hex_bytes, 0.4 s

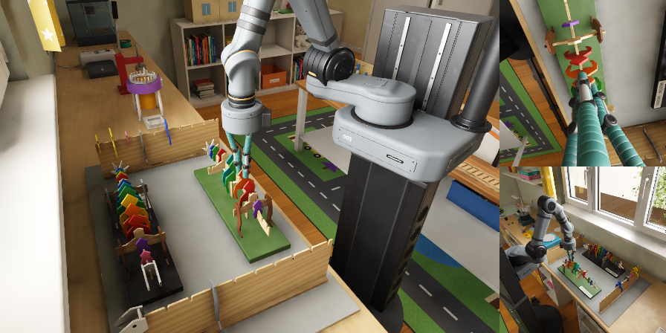R -18 525 757, 1 100 1, -55 1 -83, 8. Base. Camera 710, 0 56 83, 100 0 0

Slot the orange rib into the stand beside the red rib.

7FE8008A9800800800FFB800800800
